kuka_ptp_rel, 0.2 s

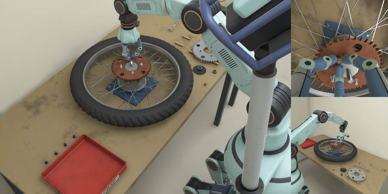R joints -1 38 64 3 71 -169, 586 23 150, -7 5 -100, -98 19 8, 12, tips 0 -15 146, 12 7 145, -12 7 146. Torso joints 194. Base. Camera -168 777 1083, 44 -49 -75, -76 -66 -1

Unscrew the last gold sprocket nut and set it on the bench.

PTP_REL {A1 -0.01, A2 -0.06, A3 -0.40, A4 -0.04, A5 0.48, A6 18.09}
GRIP(14.0)
